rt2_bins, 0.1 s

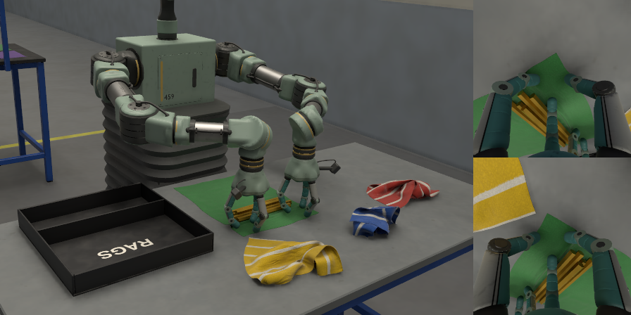R 590 -108 15, 0 0 -100, -100 4 0, 44, tips 0 -30 146, 26 15 147, -26 15 147. L 597 66 15, 1 0 -100, 100 -4 1, 45, tips 0 31 147, 26 -15 147, -26 -15 147. Base. Camera 1557 -945 655, -73 59 -34, 62 78 4

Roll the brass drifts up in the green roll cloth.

0 128 128 128 128 128 128 189 128 129 128 127 127 128 128 128 128 128 128 128 128 128 128 169 128 128 128 128 128 128 128 128 128 128 128 128
